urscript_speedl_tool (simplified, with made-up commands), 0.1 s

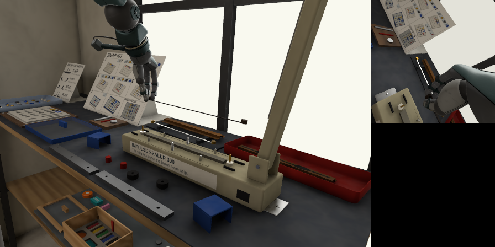R -103 142 748, 9 100 -3, 32 0 95, 5, tips 15 37 124, 24 57 126, 6 57 125. Base. Camera 310, 1 28 96, 100 -3 0

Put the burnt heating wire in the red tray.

speedl(in_tool([-0.142, 0.133, 0.011, 0.05, 0.01, 0.23]), a=5)
rq_move(255)
set_thumb([0.000, 0.000, 0.000])
set_index([0.000, 0.000, 0.000])
set_middle([0.000, 0.000, 0.000])
set_base([0.000, 0.000, 0.00])
